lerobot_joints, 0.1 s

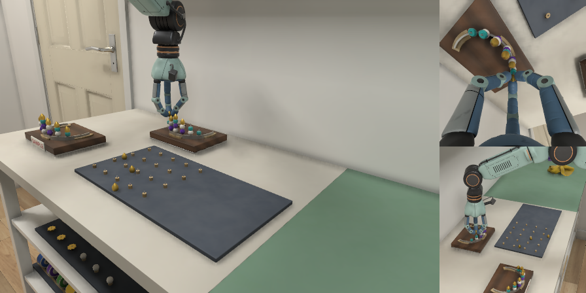R joints -21 60 48 -3 65 -94, 624 244 86, 1 1 -100, -44 90 0, 8, tips 0 -11 146, 11 6 146, -10 6 146. Torso joints 286. Base. Camera 57 -414 303, 72 60 -35, 65 -76 4
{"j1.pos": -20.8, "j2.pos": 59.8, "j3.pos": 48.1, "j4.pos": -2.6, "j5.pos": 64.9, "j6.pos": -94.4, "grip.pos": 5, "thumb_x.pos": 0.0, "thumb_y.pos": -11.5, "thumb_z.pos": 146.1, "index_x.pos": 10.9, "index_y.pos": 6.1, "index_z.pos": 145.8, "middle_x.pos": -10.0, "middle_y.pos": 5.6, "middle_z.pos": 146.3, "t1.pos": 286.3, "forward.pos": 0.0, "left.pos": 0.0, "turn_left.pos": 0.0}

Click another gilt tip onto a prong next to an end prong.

{"j1.pos": -20.8, "j2.pos": 59.9, "j3.pos": 48.2, "j4.pos": -2.6, "j5.pos": 64.7, "j6.pos": -94.4, "grip.pos": 0, "thumb_x.pos": 0.0, "thumb_y.pos": -6.9, "thumb_z.pos": 144.0, "index_x.pos": 4.8, "index_y.pos": 2.6, "index_z.pos": 142.8, "middle_x.pos": -3.7, "middle_y.pos": 1.8, "middle_z.pos": 143.1, "t1.pos": 286.3, "forward.pos": -0.1, "left.pos": 0.2, "turn_left.pos": 0.0}
